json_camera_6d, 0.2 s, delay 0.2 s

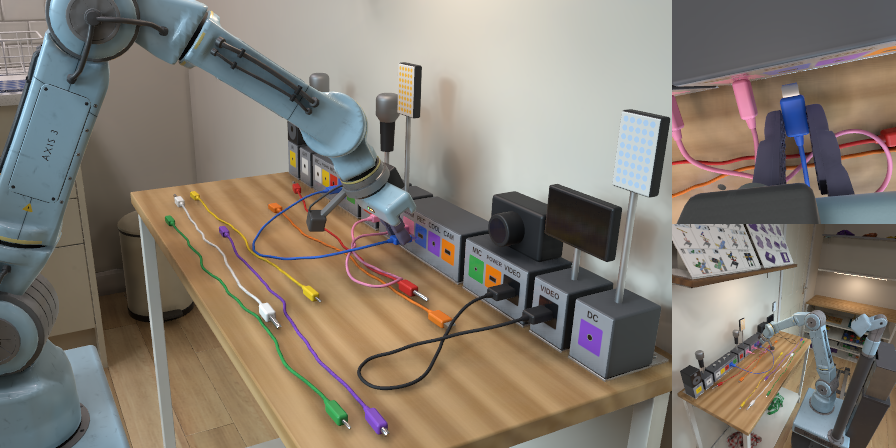R 87 10 1028, 46 74 49, 43 30 -85, 17. Base. Camera 1211, -1 -94 -34
{"arm": {"position": [0.087, 0.010, 1.028], "rotation": [0.775, -0.606, 0.181, 0.434, 0.300, -0.850], "gripper": 0.017}, "base": [0.000, 0.000, 0.000]}

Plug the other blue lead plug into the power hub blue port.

{"arm": {"position": [0.092, 0.010, 1.030], "rotation": [0.775, -0.605, 0.181, 0.432, 0.300, -0.850], "gripper": 0.000}, "base": [0.000, 0.000, 0.000]}
